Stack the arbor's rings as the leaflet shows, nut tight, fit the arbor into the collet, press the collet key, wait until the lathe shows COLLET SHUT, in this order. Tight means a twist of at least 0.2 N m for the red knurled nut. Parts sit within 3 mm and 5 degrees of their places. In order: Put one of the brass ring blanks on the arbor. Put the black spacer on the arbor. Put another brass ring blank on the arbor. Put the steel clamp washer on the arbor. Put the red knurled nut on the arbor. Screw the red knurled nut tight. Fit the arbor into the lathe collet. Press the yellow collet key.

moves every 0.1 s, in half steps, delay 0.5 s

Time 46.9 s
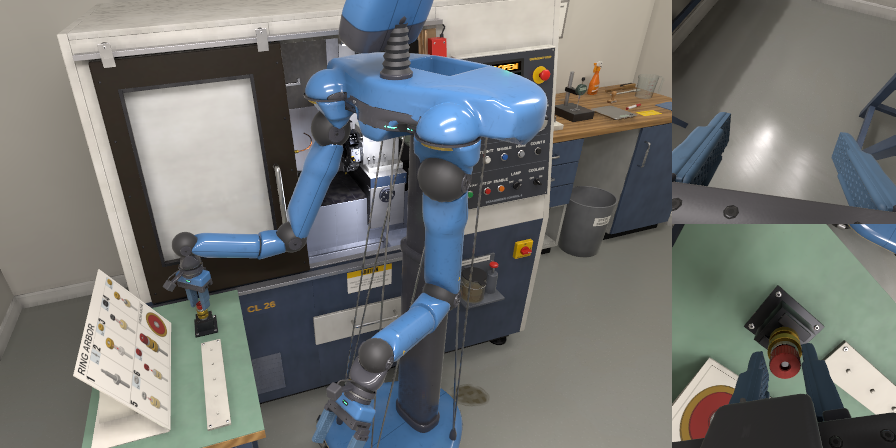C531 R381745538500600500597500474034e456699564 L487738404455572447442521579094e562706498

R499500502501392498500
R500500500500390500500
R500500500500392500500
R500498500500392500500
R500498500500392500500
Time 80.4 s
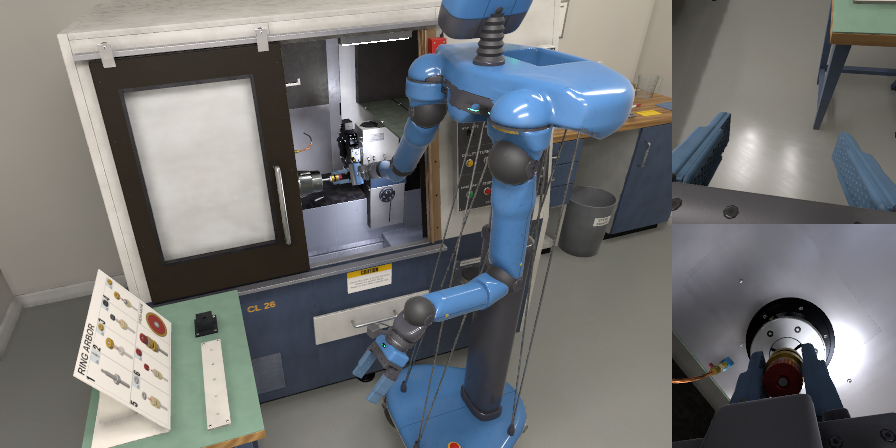C531 R482733738402517502515588455033e554686667 L507737448440572465470521593094e608706514

R492496498
R485496495
R481498493498498499500
R481498493
R483498494
R484498492
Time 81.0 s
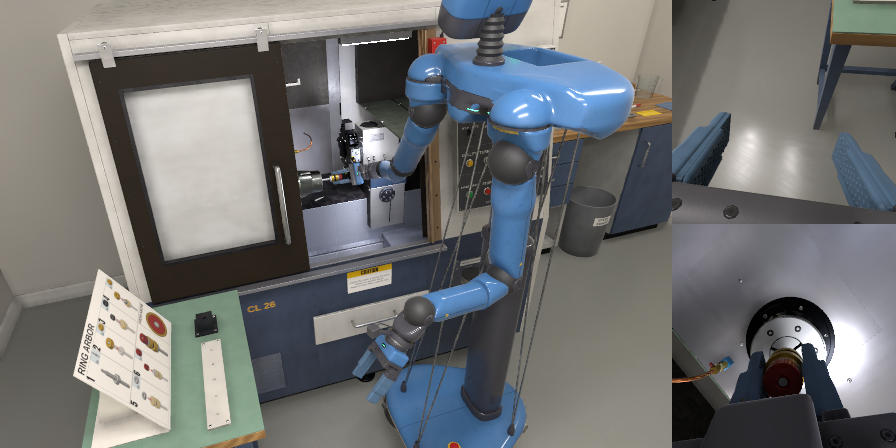C531 R482733738402517502515588455033e554686666 L507738448440572465470521593094e608706514

R483498494
R483498494
R481496493500498500500
R484498492
R491498496
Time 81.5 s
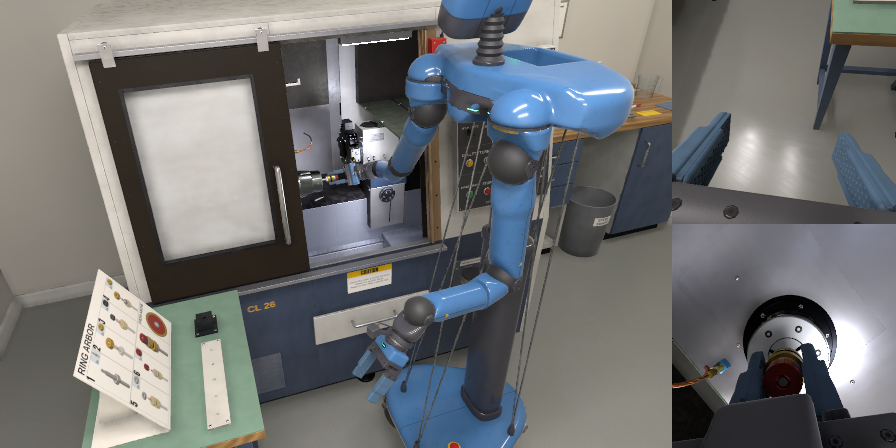C531 R477733736402518501516587454033e552686666 L507738448440572465470521593094e608706514

hold
hold
hold
R496498498500500500523
hold
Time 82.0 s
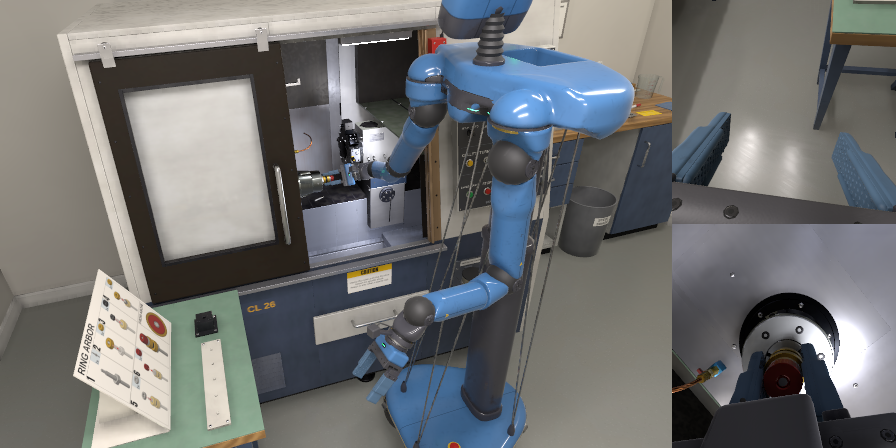C531 R473733735402518500516587454033e550686666 L507737448440572465470521593094e608706514

hold
hold
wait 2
R505500498
R524496496
R544488492
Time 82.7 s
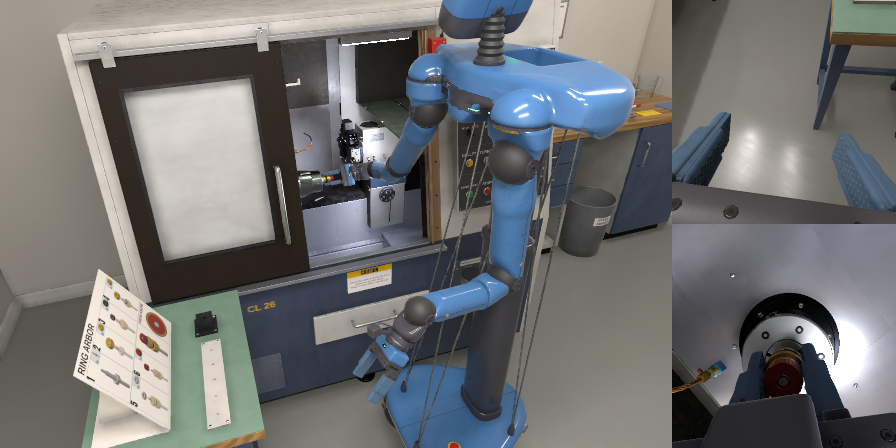C531 R472732735402518500516587454040e549687665 L507737448440572465470521593094e608706514

R554484488
R554482483504498497500
R540478466510492489500
R522476444516486479500
R501478428522486468500
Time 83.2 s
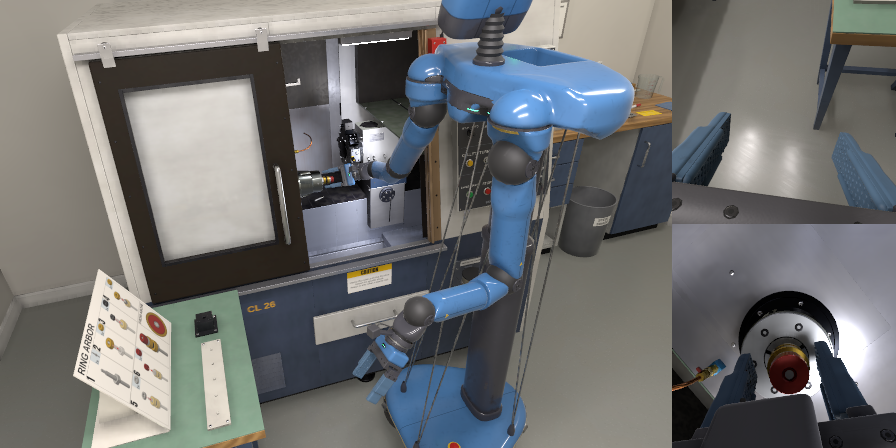C531 R474732734402518500516587454056e550688664 L507738448440572465470521593094e608706514

R486478416526488464500
R485474414529492461500
R492470414531498457500
R503464418535504459500
R518454420537510460500
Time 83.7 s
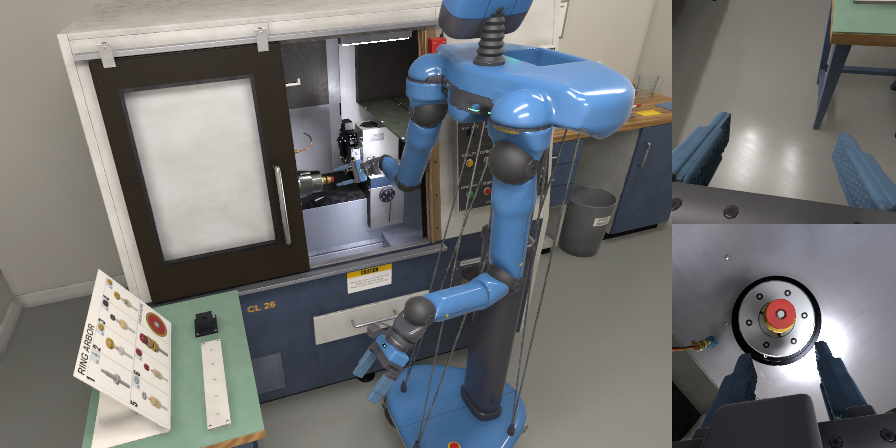C531 R486727726404527497526589462056e557697651 L507737448440572464470521593094e608706514

R534446428537518464500
R547442438534522470500
R549450452527520475500
R541462469521518483500
R525476485513512491500
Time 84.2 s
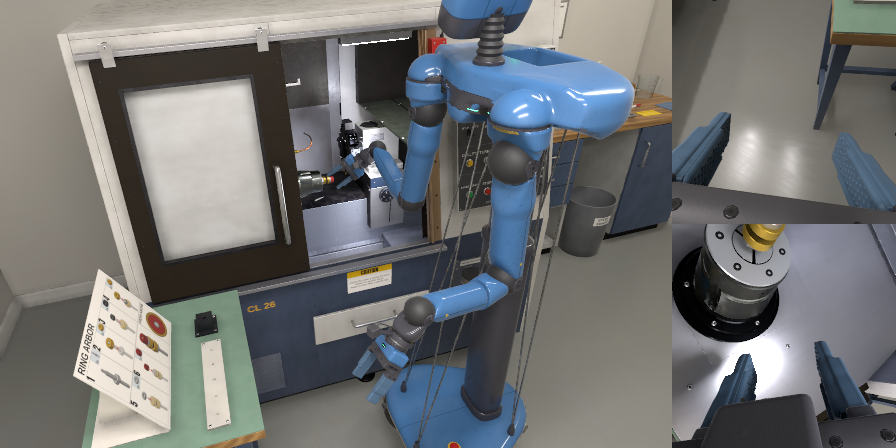C531 R484719703422562507561578487056e558705627 L507738448440572464470521593094e608706514

R508492497
hold
hold
hold
R501498498
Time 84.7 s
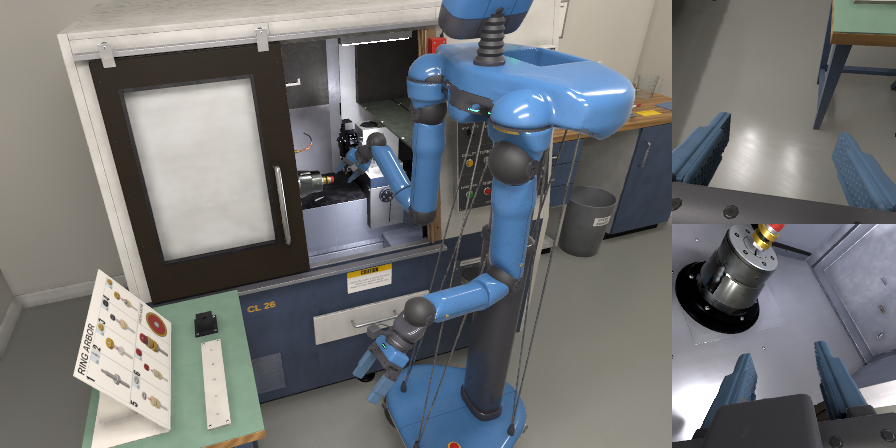C531 R496706687445574539579562494056e565707609 L507738448440572465470521593094e608706514

hold
B498503498
B495509494
B492515489
B490520485
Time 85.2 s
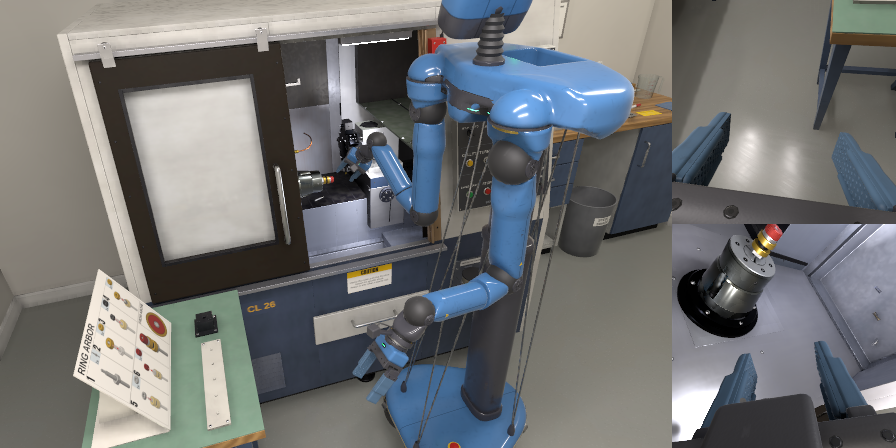C531 R497705687447574542579561494056e566707608 L507738448440572465470521593094e608706514

B488525482
B486530479
B483534476
B482538473
B481540471
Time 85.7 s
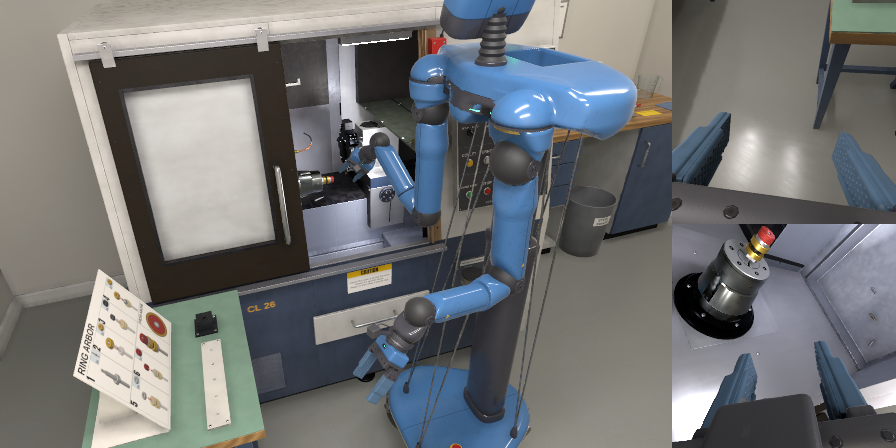C531 R502705687448574542579560492056e570707606 L507737448440572465472521594094e610706511

B480542469
B479544468
B479546468
B478546468
B479544468
